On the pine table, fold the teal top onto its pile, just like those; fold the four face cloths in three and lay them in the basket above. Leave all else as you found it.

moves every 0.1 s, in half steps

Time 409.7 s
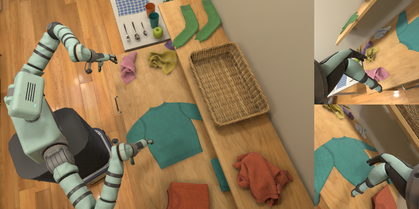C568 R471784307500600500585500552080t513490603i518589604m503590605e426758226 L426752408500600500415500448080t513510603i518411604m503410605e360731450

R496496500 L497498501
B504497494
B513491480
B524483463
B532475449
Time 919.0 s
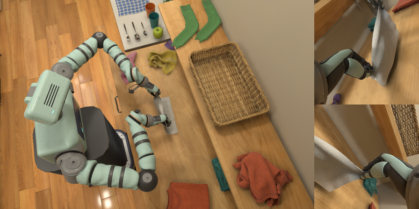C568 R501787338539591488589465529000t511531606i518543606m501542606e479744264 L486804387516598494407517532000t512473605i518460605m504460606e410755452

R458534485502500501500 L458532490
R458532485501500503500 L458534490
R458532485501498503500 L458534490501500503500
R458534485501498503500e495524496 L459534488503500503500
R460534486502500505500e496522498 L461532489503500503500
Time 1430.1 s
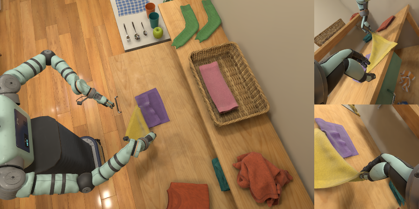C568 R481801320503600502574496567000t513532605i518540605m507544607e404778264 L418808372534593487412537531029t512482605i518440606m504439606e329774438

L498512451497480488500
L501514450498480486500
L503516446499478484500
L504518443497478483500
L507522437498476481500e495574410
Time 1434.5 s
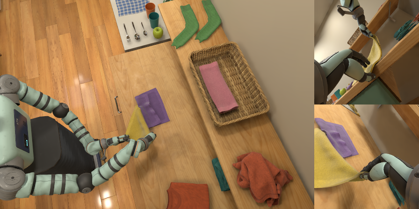C568 R481801320503600503574496567000t513532605i518540605m507544607e404778264 L442831328577559527445581481030t512482605i518439605m504439606e348802366

L505492504e514492504
L503492503e512492503
hold
hold
hold
L496498500t501493500i500505500m500506500
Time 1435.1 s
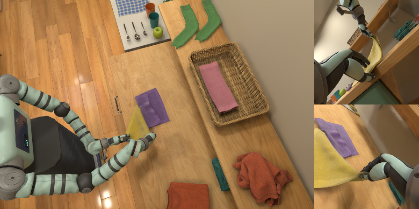C568 R481801320503600503574496567000t513532605i518540605m507544607e404778264 L443830329577559526444581481029t512482605i518440605m504439606e350801367

L496500500
L494500499t500493500i500505500m500506500e508494502
Lt500494500i500505500m500506500e511494505
L495498502t500494500i500505500m500506500
L495498502t500494500i500505500m500506500e506496501
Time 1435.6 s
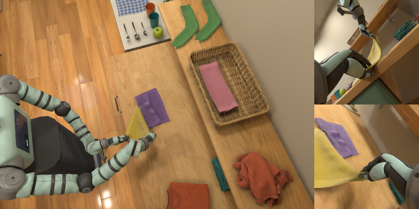C568 R481801320503600503574496567000t513532605i518540605m507544607e404778264 L442831328577559526444581481010t513471605i518448605m504449606e350800368

L494500499t500494500i500505500m500506500e509492500
L494500499t500494499i500505500m500506499e509494500
L494500499t500493500i500506500m500507499e506496501
Lt500493499i499507499m500503498e507496499
Lt500492499i499507499
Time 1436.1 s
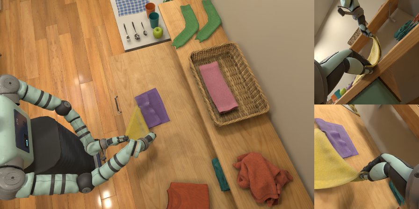C568 R481801320503600503574496567000t513532605i518540605m507544607e404778264 L441831328577558527445581481002t513466606i518452607m504451607e352799368

L497500501t501487496i499511497m500509497
Lt502477492i499516494m500512496
Lt503470486i498521490m501514494
Lt503470486
Li496520491m500512494
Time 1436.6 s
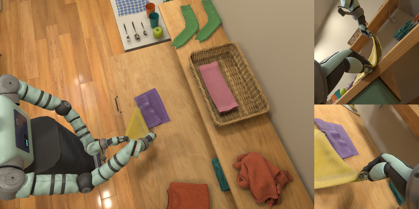C568 R481801320503600503574496567000t513532605i518540605m507544607e404778264 L441831328577558527445581481000t513463605i519453607m505454606e352799368

hold
hold
hold
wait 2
R497496501 L497494503
R496494500 L494490504e506496511
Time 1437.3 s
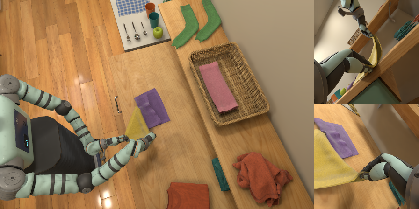C568 R481801320503600503574496567000t513532605i518540605m507544607e404778264 L441831328577559526445581481000t512463605i520454607m501457605e352799369

R496494500501500498500 L493484506499500502500e510492516
R496494500501502498500 L495480506i496520491e509494519
R494492499 L495476506498502504500e506496520
R492492498501502498500 L494474508498502504500e505496522
R492492498 L496472509498502504500
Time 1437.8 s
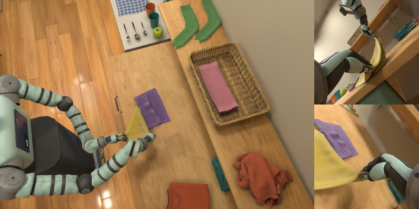C568 R480800319504600503575495566000t513532605i518540605m507544607e404779263 L440825330575561525442579481000t513463605i520454607m501457605e354798375

R493494497501502498500 L497470512498502504500
R495492497501504498500 L498462514497504505500
R492490498501504498500 L499458517498506510500
R490490498501504498500 L503454523498506510500
R491490496503504499500 L504452526497506512500
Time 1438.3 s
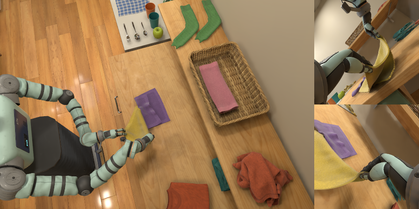C568 R478798318506600505577493563000t513532605i518540605m507544607e403780261 L440815334571568520435574482000t513463605i520454607m501457605e355796384

R490488498503504497500 L503450528497506512500e512480541
R487486499502504496500 L503450528497504512500e513480539
R486486498502506496500 L502450529496504514500e505486533
R486484498502506496500 L503448532496506514500
R485482500502504496500 L503448532496506514500
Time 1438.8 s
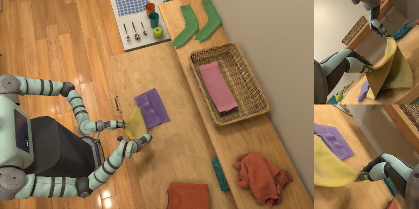C568 R476795318509599506580489559000t513532605i518540605m507544607e401783259 L441802342562577513425564483000t513463605i520454607m501457605e356792395

R482482501503504497500 L502450534498504514500
R482480501503506497500 L503452537498504514500
R483478503502506496500 L504456539498506514500
R482476505502506496500 L505458542497506516500e510468535
R481476507502506496500 L505460542497504516500e510466535
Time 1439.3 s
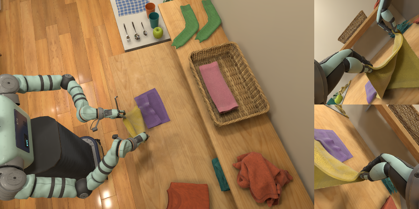C568 R472790319513599508582485555000t513532605i518540605m507544607e399785258 L443791352551586508415551486000t513463605i520454607m501457605e358785404

R482476511501506498500 L504462544498504514500
R480474515501506498500 L507464547498506514500
R481472518502504496500 L507468547498506514500
R483472518503504497500 L508468545499504513500
R484474517502504496500 L507472543499504513500
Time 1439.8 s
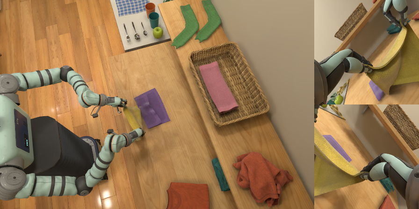C568 R467784323516598510585481550000t513532605i518540605m507544607e399785261 L445783364539592505409540490000t513463605i520454607m501457605e359777412

R486474516502504496500 L508476541499504513500
R488476517502504496500 L506478540499502511500
R490478517 L506482540498502508500
R490478517502502496500 L505482537498502508500
R490478517 L506484536500502509500
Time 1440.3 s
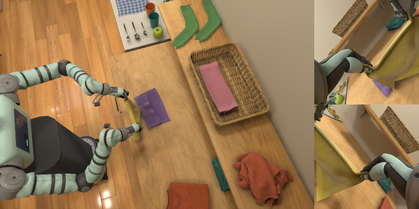C568 R465779327519598510585478548000t513532605i518540605m507544607e400784265 L447779374531595503405531492000t513463605i520454607m501458605e359771418

R488480517502502496500 L506486534500502509500e501474518
R491482516 L505488533499500506500
R493482515501502498500 L503490532499500506500m503509496
R492484512501502498500 L504490530
R496490505 L502494519501500503500
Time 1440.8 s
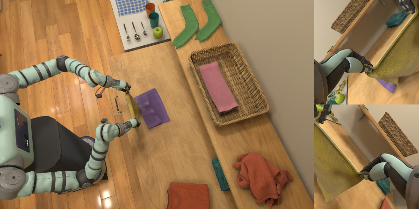C568 R463774333521597512585476546000t513532605i518540605m507544607e401783269 L449776383525597501403525493000t513463605i520454607m504457606e359766422

R498494499
hold
hold
hold
hold
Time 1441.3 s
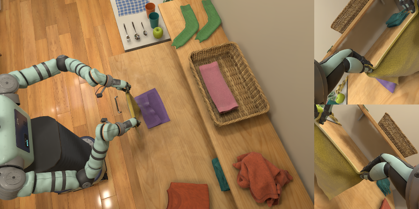C568 R463774333521597512585476546000t513532605i518540605m507544607e401783269 L449776383525597501403525493000t513463605i520454607m504457606e359765422

hold
hold
hold
hold
hold
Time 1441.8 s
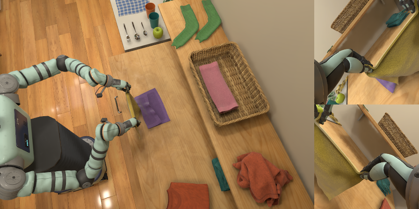C568 R463774333521597512585476546000t513532605i518540605m507544607e401783269 L449776383525597501403525493000t513463605i520454607m504457606e359765422

hold
hold
R510498493500498500500 L502496501502498501500
R520498494500496500500 L509496500502496501500
R527496495497494501500 L514498498501494503500
R531496495497494501500 L516498494503492503500
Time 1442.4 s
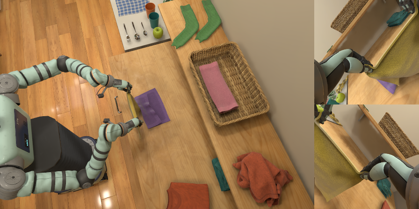C568 R466774333521597512584476548000t513532605i518540605m507544607e402781269 L450776383524597501403524491000t513463605i520454607m504457606e361764420

R534496494499494502500 L516496494502492501500
R534494494499492502500 L517496497502492501500
R531494495497492501500 L517498497501492503500
R531496495498494499500 L515496496501492503500
R529496494500496500500 L513496495502492501500
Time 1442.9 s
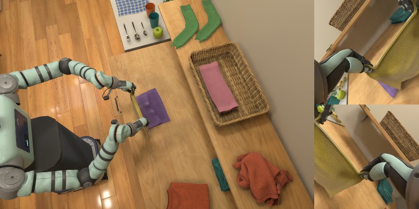C568 R475774333518598512581478555000t513532605i518540605m507544607e406775269 L456776381521598503404521484000t513463605i520454607m504457606e365762415

R523494493500496500500 L512498497502494501500
R513496495 L505498498502496501500
R504496495498498499500
hold
hold
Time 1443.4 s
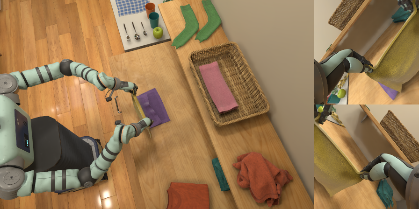C568 R479773333517598512580479557000t513532605i518540605m507544607e407772270 L458776380520598504404521481000t513463605i520454607m504457606e367762413

hold
R498498495
R496498494 L495498502 B501500500
R494498495 L490498502 B503500500
R490498493 L487500500 B505499500
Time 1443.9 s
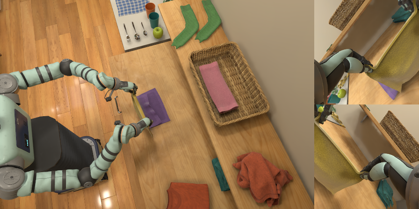C568 R478773333517598513580479557000t513532605i518540605m507544607e407773270 L458775380520598504404521481000t513463605i520454607m504457606e367762414

R487498494 L485500500 B507499500
R484498491 L481500498 B509499500
R482498492 L478498499 B510499500
R477498492 L475498497 B511499500
R474498490 L470498497 B512499500
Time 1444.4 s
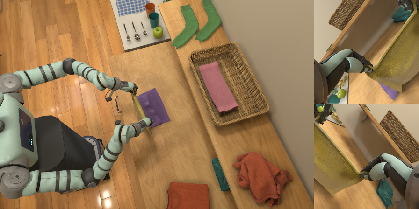C568 R479773333517598513580478557000t513532605i518540605m507544607e411776269 L458776380521598504404521481000t513463605i520454607m504457606e370764416

R472498489 L469498497 B513498500
R471496491 L469498497 B514498500
R470498488 L467498496 B515498500
R468498488 L467500496 B516499500
R467498489 L465500495 B516499500
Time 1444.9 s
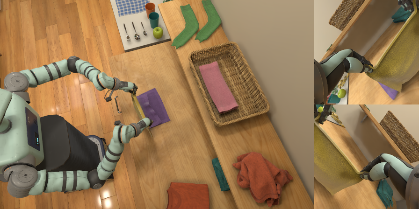C568 R478773333518598513580478557000t513532605i518540605m507544607e416780268 L458776380521598504404521481000t513463605i520454607m504457606e375766421

R467498491 L464498497 B516498500
R467498489 L464498497 B516498500
R468498488 L466498493 B516498500
R470496488 L467498496 B515498500
R471498491 L469498497 B514499500
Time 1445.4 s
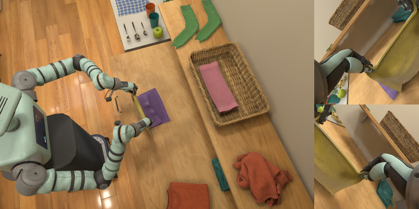C568 R479773333518598513580478557000t513532605i518540605m507544607e422784267 L458776380521598504404521481000t513463605i520454607m504457606e380768425

R473498492 L469498497 B513499500
R475496493 L472498498 B512499500
R477496492 L475498497 B510499500
R480498491 L479498497 B509499500
R484498491 L481498498 B507499500
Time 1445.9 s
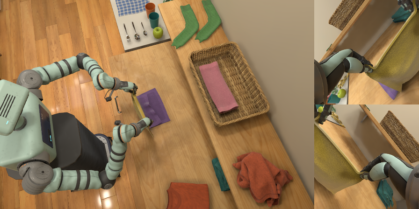C568 R478773333517598513580478557000t513532605i518540605m507544607e427787268 L458776381521598504404521481000t513463605i520454607m504457606e384769428

R488498492 L486498498 B506499500
R490496493 L489498499 B504499500
L493496501
R498498495 L493496501
hold
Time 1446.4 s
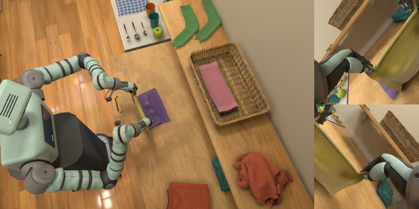C568 R479773333517598513580479557000t513532605i518540605m507544607e428787267 L458776380520598504404521481000t513463605i520454607m504457606e386769428

hold
hold
hold
R498496499500500500500 L498496499500500500500
hold
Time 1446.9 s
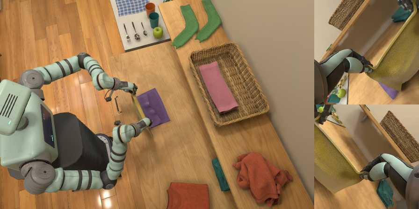C568 R478773333517598513580479557000t513532605i518540605m507544607e428787268 L458776380520598504404521481000t513463605i520454607m504457606e385769428

R501500498 L499500502
R505508498 L504502502
R510512498 L505504503
R509512500497500501500 L507506503
R511514501 L509508504
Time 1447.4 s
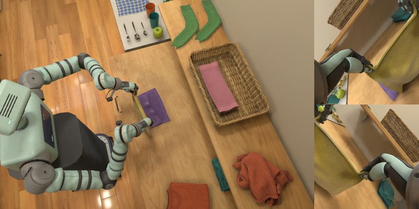C568 R480776334517598512580479557000t513532605i518540605m507544607e428788268 L459777381520598503404520481000t513463605i520454607m504457606e385770428

R513514500 L508510506
R513514500499502502500 L510510507501498503500
R515514500 L512510508
R517514501497500501500 L513512506501500503500
R516516503497500503500 L515514507
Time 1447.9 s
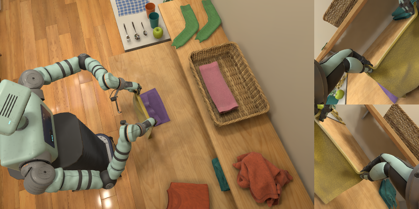C568 R484780335515598511580481557000t513532605i518540605m507544607e428787268 L463780382518598504404519481000t513463605i520454607m504457606e386770427

R516516503497500503500 L516514509499500502500
R518514504497500503500 L516514509500500504500
R520514505497500503500 L516514509500498504500
R520514505497500503500 L517514510500498504500
R518514504497500503500 L517516510500500504500
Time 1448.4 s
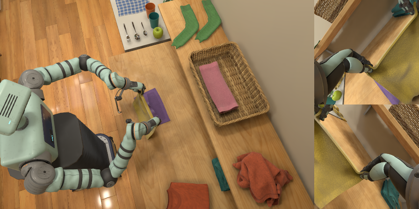C568 R489785337512599509581485557000t513532605i518540605m507544607e429786270 L468785384514599502403515481000t513463605i520454607m504457606e387771426

R517514506497500503500 L516516509500500504500
R518514504496500505500 L514514509500500504500
R516514503496500505500 L514512509500500504500
R516514503497500503500 L514512509500500504500
R516512503497502503500 L514514509500498504500
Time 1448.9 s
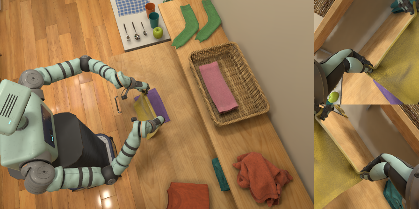C568 R494789339508600506581490558000t513532605i518540605m507544607e430783273 L473789386510600501402510481000t513463605i520454607m504457606e388771424

R514512502 L512512508500498504500
R513512501497500501500 L510512507
R513510501 L510510507502500501500
R511508501499500502500 L510508507502500501500
R507504499 L505506504
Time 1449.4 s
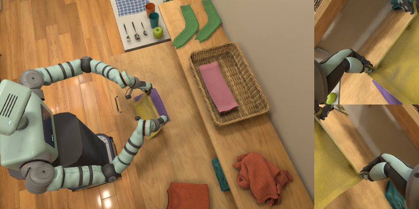C568 R497793341506600505582492557000t513532605i518540605m507544607e431781275 L476792388507600501402507481000t513463605i520454607m504457606e390770423

R503500497
R500500496498500499500
L497498501
R500498496
hold
R500494496 L497490501
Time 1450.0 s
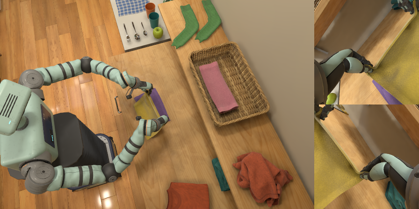C568 R498793341506600504581493558000t513532605i518540605m507544607e432781275 L477793388507600501402507481000t513463605i520454607m504457606e390771422

R500490496 L499480502
R500488496 L499476502
R500488496 L501476503
R500488496 L503476503
R500490496 L505478504
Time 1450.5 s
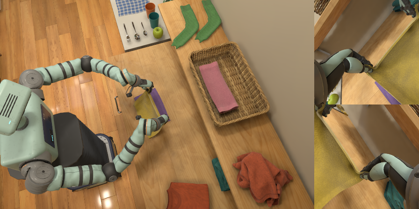C568 R498791341506600504581493558000t513532605i518540605m507544607e432780276 L478787389507600501402507481000t513463605i520454607m504457606e391768422

R502492496 L506484505
L508490506
R505498498499500502500 L512496508501500503500
R509502500 L513500510
R513504501497500503500 L517504512501500503500
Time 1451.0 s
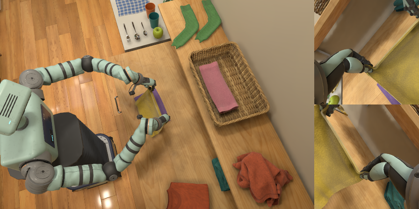C568 R500791342504600504582494558000t513532605i518540605m507544607e433779277 L482786390506600501402506481000t513463605i520454607m504457606e394766421

R514508502 L519508511500500504500
R514508502497500503500 L517510510
R513508500 L514512509
R512508499 L512512508502498501500
R509510500 L509512509
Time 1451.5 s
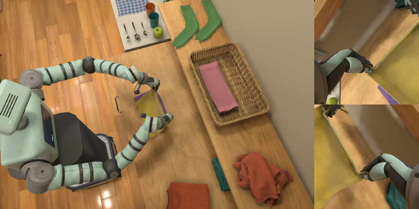C568 R503793343502600503582497558000t513532605i518540605m507544607e434776279 L486790392503600500402503481000t513463605i520454607m504457606e396765418

R507510499 L506514505
R506510496 L505516504
R506510496 L504514506
R505508498 L502512505
R502504496 L500508504
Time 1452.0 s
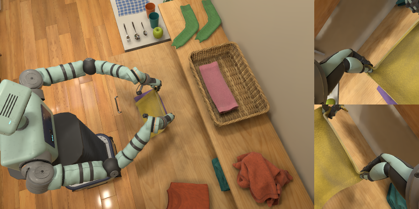C568 R505796344503600502582496558000t513532605i518540605m507544607e434775280 L489794393503600500402503481000t513463605i520454607m504457606e396766417

hold
hold
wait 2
R503506495 L496508500
R506512496 L496518500
R505514498 L495522502
